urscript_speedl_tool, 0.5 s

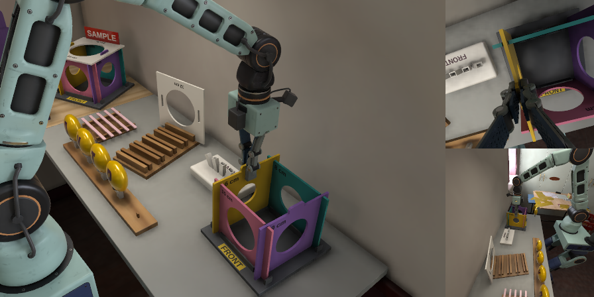R 70 556 702, 0 100 -1, 58 -1 -82, 4. Base. Camera 718, 1 58 82, 100 -2 0

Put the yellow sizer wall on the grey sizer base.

speedl(in_tool([0.001, 0.001, 0.015, 0.00, 0.00, 0.00]), a=5)
rq_move(255)
set_base([0.000, 0.000, 0.000])
